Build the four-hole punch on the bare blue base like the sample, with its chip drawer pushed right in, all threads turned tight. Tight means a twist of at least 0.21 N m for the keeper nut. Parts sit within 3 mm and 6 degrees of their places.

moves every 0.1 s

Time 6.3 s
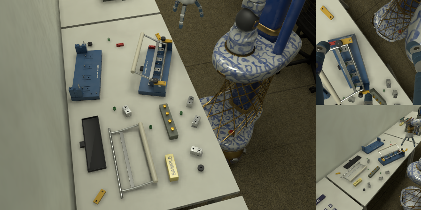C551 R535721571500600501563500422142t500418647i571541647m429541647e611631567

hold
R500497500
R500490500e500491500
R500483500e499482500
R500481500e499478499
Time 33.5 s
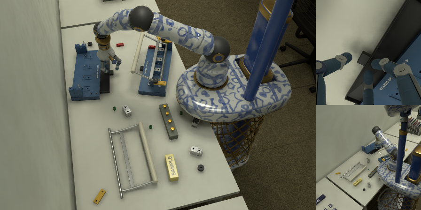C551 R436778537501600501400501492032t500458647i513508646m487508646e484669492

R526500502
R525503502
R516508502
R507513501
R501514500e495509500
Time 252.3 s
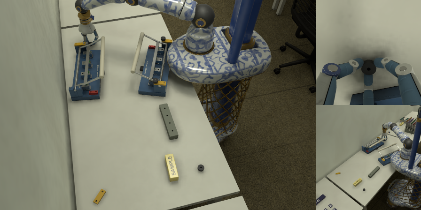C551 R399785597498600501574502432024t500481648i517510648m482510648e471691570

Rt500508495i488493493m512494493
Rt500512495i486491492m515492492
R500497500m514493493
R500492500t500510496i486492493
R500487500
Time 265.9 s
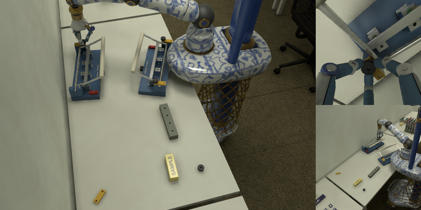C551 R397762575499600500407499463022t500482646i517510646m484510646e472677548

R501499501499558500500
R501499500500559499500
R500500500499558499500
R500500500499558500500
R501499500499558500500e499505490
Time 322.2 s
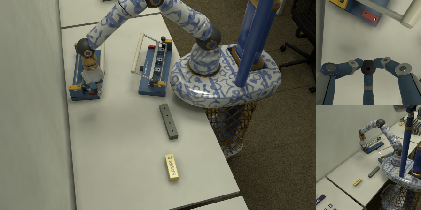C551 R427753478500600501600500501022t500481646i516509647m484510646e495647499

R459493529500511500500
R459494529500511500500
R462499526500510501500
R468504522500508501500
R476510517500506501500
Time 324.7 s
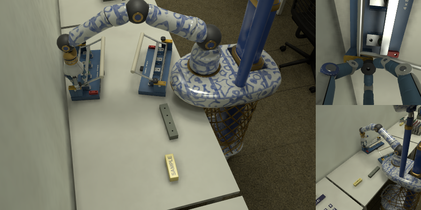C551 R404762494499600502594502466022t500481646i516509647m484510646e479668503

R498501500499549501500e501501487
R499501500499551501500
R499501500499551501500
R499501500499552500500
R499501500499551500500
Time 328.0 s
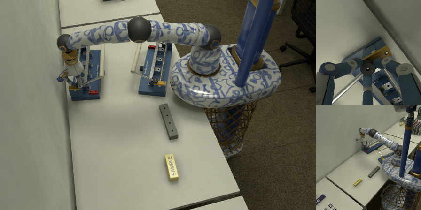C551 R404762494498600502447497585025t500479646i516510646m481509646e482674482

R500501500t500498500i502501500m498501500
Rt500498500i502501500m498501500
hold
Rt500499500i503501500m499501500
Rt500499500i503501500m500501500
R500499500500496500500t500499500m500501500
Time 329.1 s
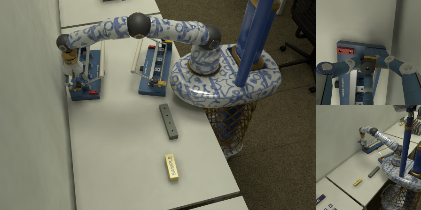C551 R403761495498600502402498520033t500475646i521513646m479512646e481672486

R501499500501443499500
R500500500501443499500
R499500501501443499500
R500499500501443499500
R500499500501444500500
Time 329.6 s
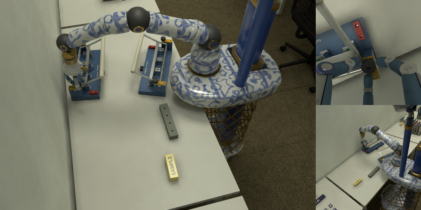C551 R403761495499600502438501422033t500475646i521513646m479512646e480669492

R500500500501444500500e499498508
R500500500501443499500
R500500499501443499500
R500499500501443499500
R500499500501444499500
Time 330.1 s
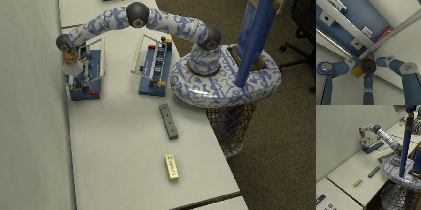C551 R403761495499600502540502409033t500475646i521513646m479512646e480668498

R500500500501443500500
R500500500500443500500
R500499500500448499500
R500500500501468499500
R500500500500489500500e500499498
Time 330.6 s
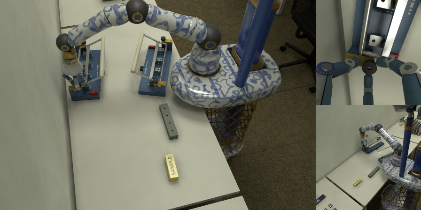C551 R403761495499600502598502479033t500475646i521513646m479512646e479668504

hold
hold
Rt500502500i499499500m502499500
Rt500504500i497498500m504498500
Rt500504500
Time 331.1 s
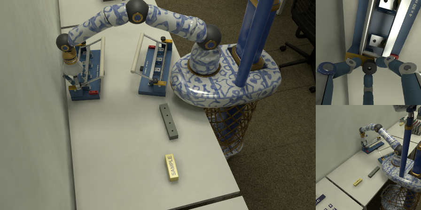C551 R403761494499600501598502480029t500478646i520512646m481511646e479668503

Rt500504500i497498500m504498500
Rt500504500i497498500m504498500
Rt500504500i501500500m500501500
Rt500501499i496498498m504498498
Rt500504497i491495496m509495495
Rt500508495i486492493m514492492
Rt500508496
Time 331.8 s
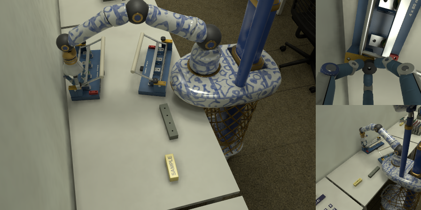C551 R403761494499600501598502479022t500483645i517510646m483509646e479668503

R500499500500504500500t500507497m513493494
R500499500500524501500t500505498i490494495m511495495
R500499500500545501500t500503499i492496497m508496497
R500499501499555500500t500504498i490496496m508495496
R500500501499558500500t500506497i489496495m510494495
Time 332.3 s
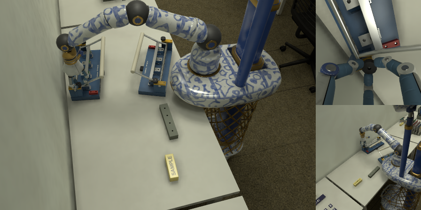C551 R403761495499600501562502422022t500482645i518509646m484509646e480668500

R500500500499557501500t500507497i487495494m511494495
R500500500499557501500t500507497i486494494m511493494
R500500500499556500500
R500500500499557500500i486495494
R500500499499557501500e502503485
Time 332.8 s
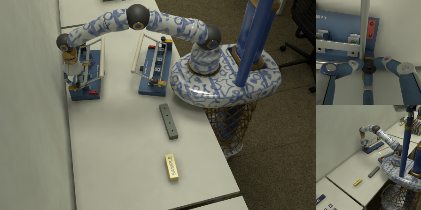C551 R404761495499600501459501409021t500482645i518509646m484508646e480669495

R500500499499557501500
R500500499499557500500
R500500500499557500500
R499500499499556501500
R499500499500557501500
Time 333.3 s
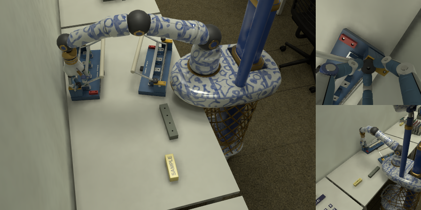C551 R404761495499600502400499495021t500481645i517508646m483507646e481671488

R499500499499557501500
R499500499499557501500e501506488
R499500499499557501500i488496495m512496495
R499500499499553501500
R499500500500532500500
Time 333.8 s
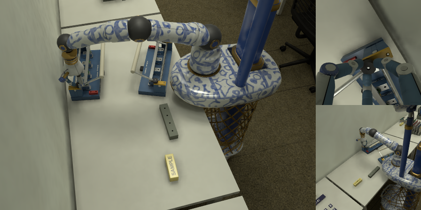C551 R404761494499600502443498582022t500482645i516509646m482507646e482673483

R499500500500511500500
Rt500509496i489495494m514496494
hold
Rt500506498i492496496m511497496
Rt500502499i497498499m504499499
Rt500499500i501500500m499500500
Rt500498500i501501500
Rt500498500i502501500m499501500
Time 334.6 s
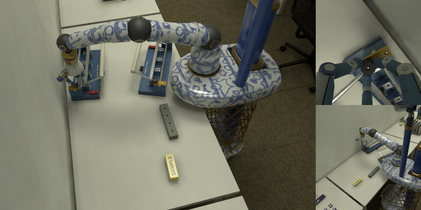C551 R404761494499600502447498585025t500480646i517510646m480508647e482674482

Rt500498500i502501500m499502500
Rt500498500i502501500
Rm499502499
R500500500500496500500t500500499
R500500500501476500500t500501500i501501500
R500500500501454500500t500499500i501501500m499501500
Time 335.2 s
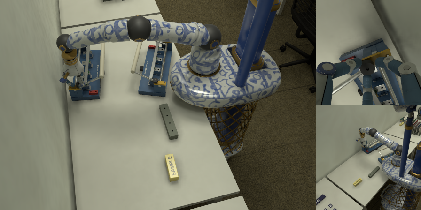C551 R403761494498600502427497568030t500478645i520511646m479510646e481673483

R500499501501445499500t500498501i502501500m499502500
R500499501501443499500m500502501e499497508
R500500500501443499500
R500500500501443499500t500499501
R500499500501442499500i500500501
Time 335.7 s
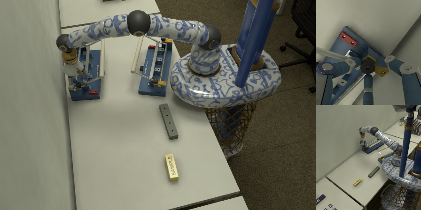C551 R403761495499600502406499466033t500476647i521512646m478512647e481671488

R500500500501443499500
R500500500500443499500
R500499500500443500500
R500499501501444500500e500496508
R500500500501443499500
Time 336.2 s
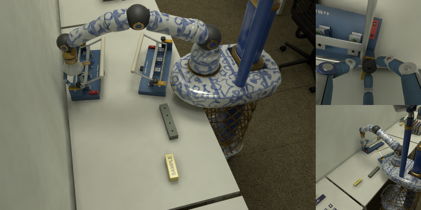C551 R403761495498600502487501401034t500475647i521512647m478512647e480669494

R500500499501443499500
R500500500501444500500
R500499500501444500500
R500499500501443499500
R500500500501443499500
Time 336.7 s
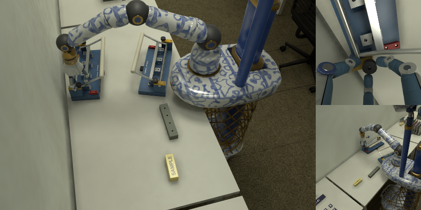C551 R403761494499600502576502435034t500475647i521512647m478512647e479668501

R500500500501448500500
R500499500500468500500e500499503
hold
hold
hold
R501500500500500500500
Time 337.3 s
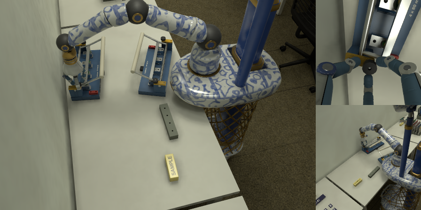C551 R403761495498600502598502480034t500475647i521512647m478512647e479668503

hold
Rt500506500i495497500m505497500
hold
Rt500506500i495497500m505497500
Rt500501499i498499499m502499499
Rt500504498i493496497m506497497
Rt500508496i488494494m511494494
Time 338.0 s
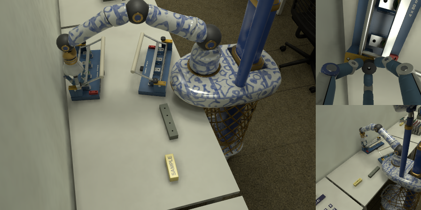C551 R403761494499600502598502480023t500482646i518510647m482510647e479668503

Rt500510495i485492492m514492492
Rt500509496
R500499500500513500500m514493493
R500499500499536501500
R500499500499552501500m513493494
R500499500499557500500m512493494
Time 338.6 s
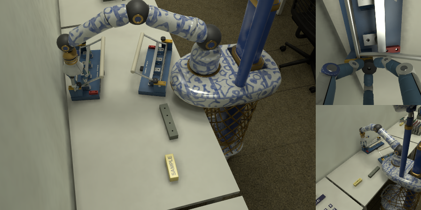C551 R403761494498600502578502438021t500483646i518509646m484510646e480668501

R500499500499557500500
R500499500499557501500
R500500500499557501500
R500500500499558500500
R500499500499558500500e501504486
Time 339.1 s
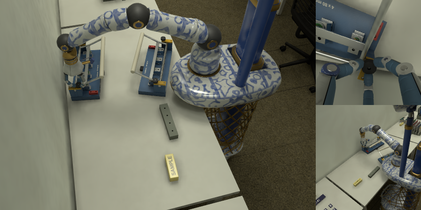C551 R404761495498600502491501400021t500482646i518508646m484509646e480669495

R499500499499557501500
R499500499499557501500i484495493
R500500500499557501500
R499500499499557500500
R499500499499557500500
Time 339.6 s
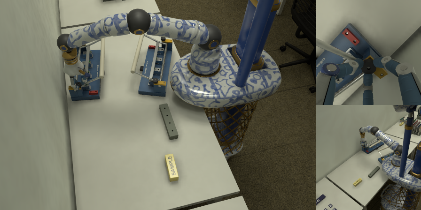C551 R404761495499600501404499473021t500482646i518508646m484508646e481671489

R499500499499557501500
R499500499500557501500e502506487
R499500499500556501500
R499500500499557501500
R499500500499544501500
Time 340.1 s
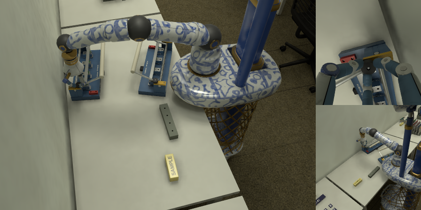C551 R404761494499600502432498574021t500482646i516509646m482508646e481674483

R499500500500520501500
hold
R499500500500500500500i487494494m514496494
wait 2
Rt500505498i493496497m507498497
Rt500499500i499500500m500499500
Ri501500500m499500500
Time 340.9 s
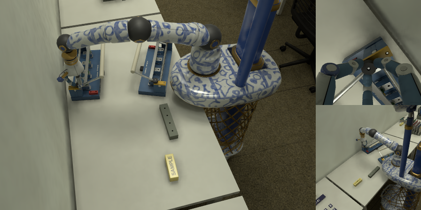C551 R404761494499600502447498585024t500481646i517510647m481509647e482674482

R499500501t500498500i501501500m499501500
Rt500498500i502501500m499501500
Rt500498500i503502500m499502500
Rt500497500m498502500
hold
Ri502501500m499501500
Rt500499500m500501500
